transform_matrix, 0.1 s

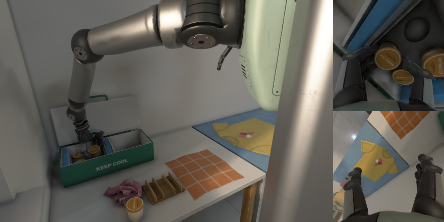R 550 103 461, 0 0 -100, 0 100 0, 126, tips 0 -75 145, 23 74 147, 0 74 147, -23 74 147. L 307 778 79, 26 -2 -96, -96 9 -26, 54, tips 0 36 145, 23 -31 146, 0 -36 147, -23 -29 146. Base. Camera -415 216 573, 92 22 -34, 22 -97 -3
right matrix: -1.000 0.000 -0.001 0.550 0.000 1.000 -0.003 0.103 0.001 -0.003 -1.000 0.461; gripper: 0.126; thumb: 0.000 -0.075 0.145; index: 0.023 0.074 0.147; middle: 0.000 0.074 0.147; ring: -0.023 0.074 0.147
left matrix: -0.089 -0.961 0.262 0.307 -0.996 0.087 -0.020 0.778 -0.004 -0.263 -0.965 0.079; gripper: 0.054; thumb: 0.000 0.036 0.145; index: 0.023 -0.031 0.146; middle: 0.000 -0.036 0.147; ring: -0.023 -0.029 0.146
base: 0.000 0.000 0.000

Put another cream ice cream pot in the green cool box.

right matrix: -1.000 0.000 -0.003 0.551 0.000 1.000 -0.003 0.103 0.003 -0.003 -1.000 0.460
left matrix: -0.089 -0.971 0.220 0.309 -0.996 0.089 -0.012 0.779 -0.008 -0.220 -0.975 0.072; gripper: 0.039; thumb: 0.000 0.026 0.144; index: 0.023 -0.028 0.146; middle: 0.000 -0.025 0.146; ring: -0.023 -0.028 0.146
